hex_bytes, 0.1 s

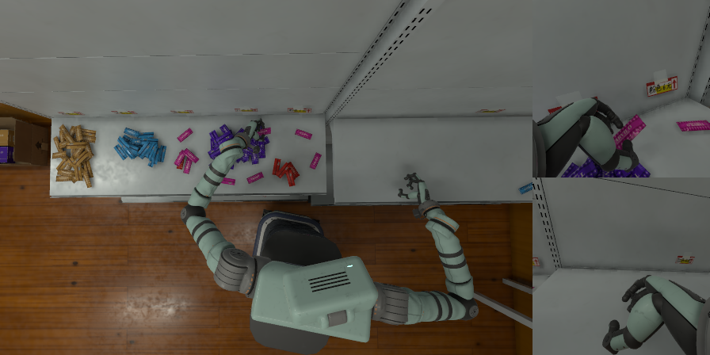R 490 1023 21, -56 79 27, 44 0 90, 22, tips 13 15 91, 14 63 92, 5 37 62. L -23 1107 239, 61 79 2, 2 0 -100, 13, tips 14 -19 91, 15 -53 92, 5 -37 56. Base. Camera 1174, -1 100 4, 100 1 0

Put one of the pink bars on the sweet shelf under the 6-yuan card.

800800800800800800B9D800800800800800800800800800800800800800800800DD980080080080080080080080080082371C800
